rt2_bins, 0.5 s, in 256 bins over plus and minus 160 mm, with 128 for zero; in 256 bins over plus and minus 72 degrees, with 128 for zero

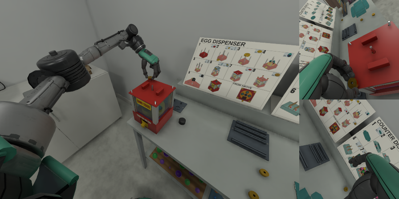R 459 -439 1087, -1 1 -100, 96 26 -1, 96, tips 15 -12 123, 24 106 124, 6 106 126, -10 41 66, -22 39 60. L 603 263 1026, -2 1 -100, -3 100 1, 21, tips 17 -25 125, 23 -61 125, 6 -62 124, -10 -43 56, -22 -42 51. Base. Head 25 34. Camera 133 38 1309, 68 35 -65, 42 -91 -5

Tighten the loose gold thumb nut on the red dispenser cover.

0 128 128 128 128 128 128 1 128 128 128 128 128 128 128 128 128 128 128 128 128 128 128 128 128 128 128 128 130 189 128 130 128 128 126 128 128 127 129 128 128 128 128 128 128 128 128 128 128 128
